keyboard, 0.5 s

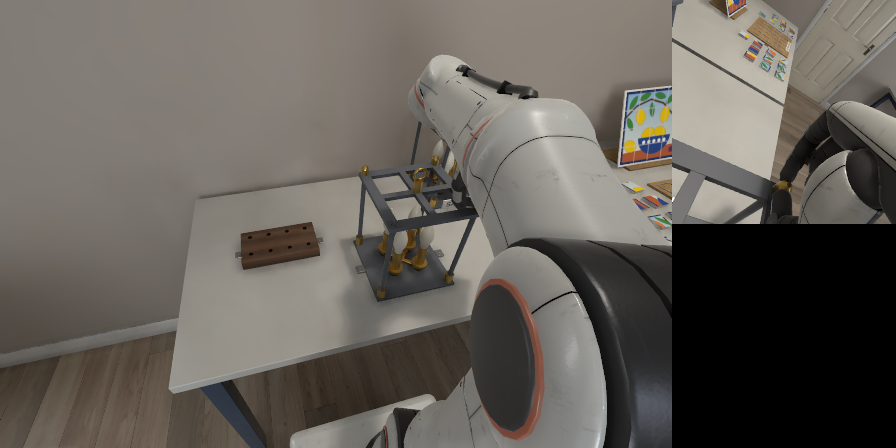R 304 415 495, 5 100 1, 100 -5 7, 2, tips 24 49 154, 26 81 156, 9 64 90, -14 60 81, -31 59 73. Base. Head -14 43. Camera 1497, 0 68 73, 100 0 0

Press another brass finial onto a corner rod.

> a1 f13 s1 x2 middle 0 0 -1 little 1 0 -1
